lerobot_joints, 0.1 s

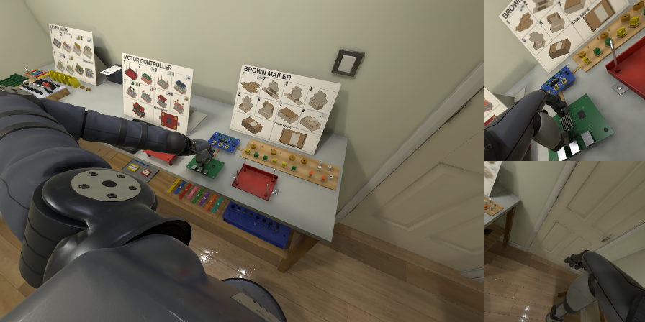R joints -8 65 54 127 79 -105 16, 357 -452 331, 0 0 -100, 100 0 0, 96, tips 15 -12 123, 21 106 124, 4 106 125, -13 107 122, -28 104 102. L joints 47 94 -88 115 25 -32 77, 399 468 28, 0 0 -100, -98 -22 0, 33, tips 15 -23 124, 24 -71 125, 6 -71 125, -10 -40 66, -22 -39 59. Torso joints 735. Base. Head 38 50. Camera 110 47 621, 50 40 -77, 62 -78 0
{"right_j1.pos": -8.2, "right_j2.pos": 64.6, "right_j3.pos": 53.9, "right_j4.pos": 126.8, "right_j5.pos": 79.1, "right_j6.pos": -104.9, "right_j7.pos": 15.9, "right_grip.pos": 100, "right_thumb_x.pos": 14.9, "right_thumb_y.pos": -12.0, "right_thumb_z.pos": 123.1, "right_index_x.pos": 21.1, "right_index_y.pos": 105.6, "right_index_z.pos": 124.2, "right_middle_x.pos": 3.9, "right_middle_y.pos": 106.2, "right_middle_z.pos": 125.3, "right_ring_x.pos": -12.6, "right_ring_y.pos": 106.7, "right_ring_z.pos": 121.6, "right_little_x.pos": -28.2, "right_little_y.pos": 104.4, "right_little_z.pos": 102.2, "left_j1.pos": 47.3, "left_j2.pos": 93.5, "left_j3.pos": -87.9, "left_j4.pos": 115.2, "left_j5.pos": 25.1, "left_j6.pos": -32.0, "left_j7.pos": 76.8, "left_grip.pos": 34, "left_thumb_x.pos": 15.0, "left_thumb_y.pos": -23.0, "left_thumb_z.pos": 124.1, "left_index_x.pos": 23.6, "left_index_y.pos": -71.0, "left_index_z.pos": 125.2, "left_middle_x.pos": 5.8, "left_middle_y.pos": -70.8, "left_middle_z.pos": 125.1, "left_ring_x.pos": -10.0, "left_ring_y.pos": -39.9, "left_ring_z.pos": 66.0, "left_little_x.pos": -21.7, "left_little_y.pos": -39.2, "left_little_z.pos": 59.5, "t1.pos": 735.0, "forward.pos": 0.0, "left.pos": 0.0, "turn_left.pos": 0.0, "pan.pos": 38.4, "tilt.pos": 50.4}

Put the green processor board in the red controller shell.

{"right_j1.pos": -8.2, "right_j2.pos": 64.7, "right_j3.pos": 53.8, "right_j4.pos": 126.8, "right_j5.pos": 79.1, "right_j6.pos": -104.9, "right_j7.pos": 15.9, "right_grip.pos": 100, "right_thumb_x.pos": 14.9, "right_thumb_y.pos": -11.9, "right_thumb_z.pos": 123.1, "right_index_x.pos": 21.1, "right_index_y.pos": 105.6, "right_index_z.pos": 124.3, "right_middle_x.pos": 3.9, "right_middle_y.pos": 106.2, "right_middle_z.pos": 125.3, "right_ring_x.pos": -12.6, "right_ring_y.pos": 106.7, "right_ring_z.pos": 121.6, "right_little_x.pos": -28.2, "right_little_y.pos": 104.3, "right_little_z.pos": 102.2, "left_j1.pos": 47.3, "left_j2.pos": 93.5, "left_j3.pos": -88.0, "left_j4.pos": 115.1, "left_j5.pos": 25.0, "left_j6.pos": -32.0, "left_j7.pos": 76.9, "left_grip.pos": 26, "left_thumb_x.pos": 15.0, "left_thumb_y.pos": -28.0, "left_thumb_z.pos": 124.1, "left_index_x.pos": 23.6, "left_index_y.pos": -67.0, "left_index_z.pos": 125.2, "left_middle_x.pos": 5.8, "left_middle_y.pos": -66.8, "left_middle_z.pos": 125.1, "left_ring_x.pos": -10.0, "left_ring_y.pos": -40.0, "left_ring_z.pos": 66.4, "left_little_x.pos": -21.5, "left_little_y.pos": -39.3, "left_little_z.pos": 59.5, "t1.pos": 734.9, "forward.pos": 0.0, "left.pos": 0.0, "turn_left.pos": 0.0, "pan.pos": 38.2, "tilt.pos": 50.4}
